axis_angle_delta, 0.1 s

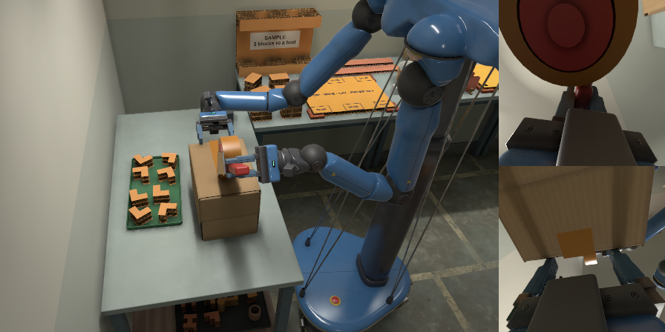R 577 -38 208, -10 99 -3, -100 -10 0, 94. L 540 271 347, 99 15 0, -9 60 -80, 26. Base. Camera 567 1056 1048, -7 -75 -66, -100 7 3

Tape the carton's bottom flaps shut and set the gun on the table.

right position: 0.0 0.2 -1.2; rotation: -0.99 -0.14 0.03 2.0; gripper: 9.4
left position: -0.2 3.4 -0.5; rotation: 0.39 0.92 -0.03 0.4; gripper: 0.0
base: 0.0 0.0 0.0
